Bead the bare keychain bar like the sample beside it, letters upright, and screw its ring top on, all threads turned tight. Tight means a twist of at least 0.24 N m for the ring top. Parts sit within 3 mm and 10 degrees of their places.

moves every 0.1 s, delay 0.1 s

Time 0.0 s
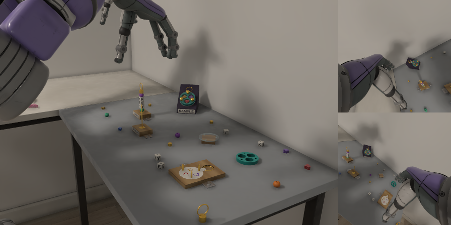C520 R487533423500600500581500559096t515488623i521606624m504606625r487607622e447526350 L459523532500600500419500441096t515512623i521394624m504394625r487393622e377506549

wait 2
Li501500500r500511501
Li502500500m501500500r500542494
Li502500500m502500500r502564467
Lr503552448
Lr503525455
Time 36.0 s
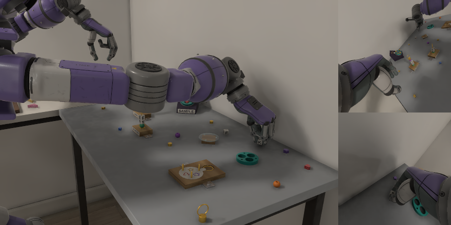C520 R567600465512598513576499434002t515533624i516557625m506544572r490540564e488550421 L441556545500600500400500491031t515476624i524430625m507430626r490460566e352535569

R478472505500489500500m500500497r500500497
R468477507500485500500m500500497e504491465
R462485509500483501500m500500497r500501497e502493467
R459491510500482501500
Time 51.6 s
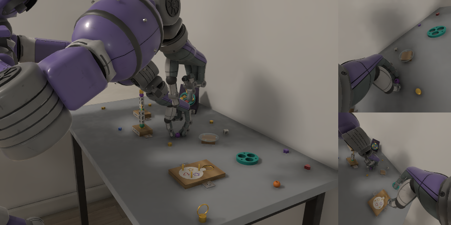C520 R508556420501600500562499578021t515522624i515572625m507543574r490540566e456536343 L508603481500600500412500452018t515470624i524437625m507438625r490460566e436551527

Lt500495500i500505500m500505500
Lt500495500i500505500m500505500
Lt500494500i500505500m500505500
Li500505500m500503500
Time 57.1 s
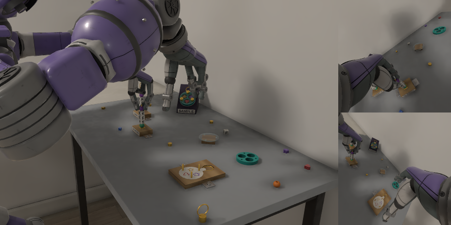C520 R509557419501600500565500576096t515490624i523602625m506603626r490540566e455536342 L479584491500600500412500452006t514466625i524444626m506446625r490458558e423543546

R503512482500519500500i501489500m500489500 L500496500t500502500i500498500m500498500
R504512482500519500500i500489500m500488500 L499484502t500502500i500498500m500497500e498488503
R504512482500519500500t500503498i500489500m500488500 L496474506500501500500t500505500i500494500m500493500r500500501
R504513482500518500500t500508499i500489500m500488500 L487469519500503500500t501509500i500490500m500488500r500501504
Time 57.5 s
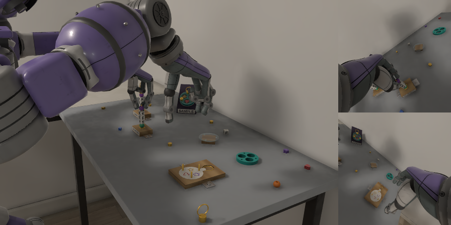C520 R510562411500600500583500556069t515503625i524587626m506588626r490540566e449536339 L479581491500600500412500452011t514468625i524441626m506444626r490458558e423541546

R503513482500518500500t500510500i500489500m500488500e491502495 L478472532500505501500t501511499i500487499m500486500r500501505
R503512482500519500500t500511500i500495500m500494500e492503496 L472479542500507500500t501507499r500501505
R504511483500519500500t500511500i500495500m500495500 L469486545500508500500r500501504
R504512483500518500500t500501500 L468489546500508500500t500501500i500499500
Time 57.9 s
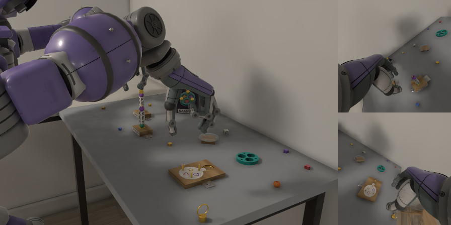C520 R512567404500600500595500531046t515513625i524574626m506574626r490540566e445536337 L471570503500600500409500458034t515478625i524429625m506429625r490459563e411536557

R504512482499518500500t500504499i500494499m500495499r500500499 L469490546500507501500e437498526
R503512482499519500500t500503500i500499500m500499500r500500501 L469489547500507501500r500500501
R503512482500519500500i500499500m500499500r500500501 L468489547500507500500
R503513483500518500500t501508499i499498499m500497499r500500498 L468490546500507500500
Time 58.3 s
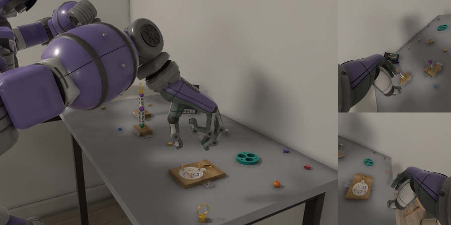C520 R513572396500600500600500504036t515519624i524570625m506570625r490540565e443536336 L458565523500600500405500469036t515479625i524428625m506428625r490460566e384536569

R504514483500519500500t500501500i500501500m500501500r500500499 L468489548500508501500
R504514484500519499500r500500501 L468489548500508501500
R504515484500519500500t500498501r500500501 L468489548500508500500
R503516486499518500500r500500501 L469490546500507500500
